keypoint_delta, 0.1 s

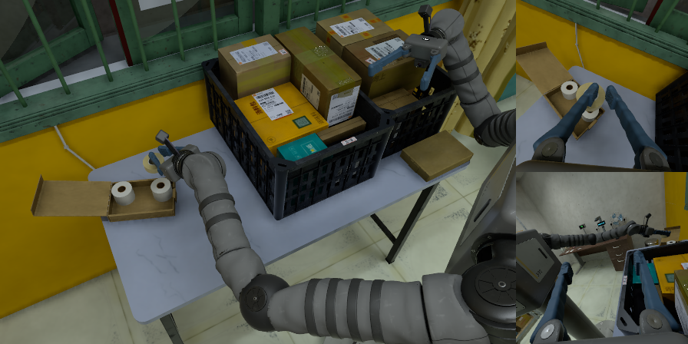R 343 615 803, -66 7 -75, -72 22 66, 124. L -271 827 732, -61 49 63, 70 -6 72, 15. Camera 1020, 0 78 63, 100 0 0

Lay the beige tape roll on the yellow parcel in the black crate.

L546457521501504496520502519
